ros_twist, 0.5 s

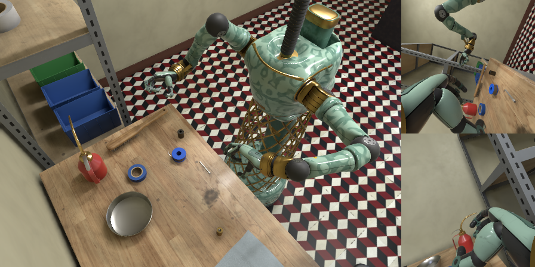R 477 -164 174, 65 73 -21, 74 -57 35, 27, tips 13 12 91, 13 66 91, 5 36 62. L 438 180 151, 46 -34 -82, 3 93 -37, 41, tips 13 -3 97, 13 -76 99, 6 -36 63. Camera 748 444 865, -34 -46 -82, -80 60 0

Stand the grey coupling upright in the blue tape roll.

right_twist: {linear: {x: -0.005, y: 0.094, z: -0.138}, angular: {x: 0.13, y: 0.53, z: -0.76}}
right_gripper: {position: 0.019}
right_thumb: {thumb_x: 0.002, thumb_y: 0.015, thumb_z: -0.001}
right_index: {index_x: 0.003, index_y: -0.012, index_z: -0.002}
right_middle: {middle_x: 0.000, middle_y: 0.000, middle_z: -0.003}
left_twist: {linear: {x: -0.001, y: 0.000, z: 0.000}, angular: {x: 0.00, y: 0.00, z: 0.00}}
left_gripper: {position: 0.040}
left_thumb: {thumb_x: 0.000, thumb_y: 0.000, thumb_z: 0.000}
left_index: {index_x: 0.000, index_y: 0.000, index_z: 0.000}
left_middle: {middle_x: 0.000, middle_y: 0.000, middle_z: 0.000}
